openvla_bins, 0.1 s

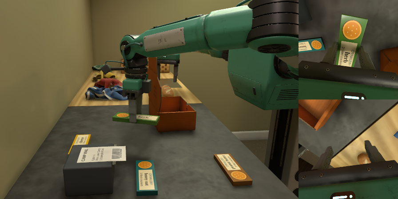R 83 -99 1203, 0 96 27, -89 -13 45, 76. L -42 49 784, -2 96 28, 24 -27 93, 49. Base. Camera 382, 0 -96 -28

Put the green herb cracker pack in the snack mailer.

128 128 128 128 128 128 176 142 130 124 127 142 132 110 128 128 128
